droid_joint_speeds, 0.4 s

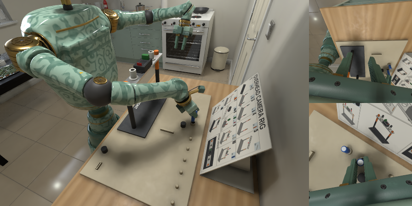R joints 81 9 -98 60 -115 54 -6, 613 14 91, 33 35 -87, 72 -69 0, 17. L joints 69 72 -54 92 147 -126 139, 424 406 255, -9 -33 -94, 96 -28 1, 40. Torso joints 399. Base. Camera 677 -558 632, -33 69 -64, 92 38 -5

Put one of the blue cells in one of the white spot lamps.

[0.35, 0.44, 0.06, 0.76, 0.27, 0.30, -0.52, 0.93, 0.00, 0.00, 0.00, 0.00, 0.00, 0.00, 0.00, 0.64, 0.000, 0.000, 0.000, 0.000]
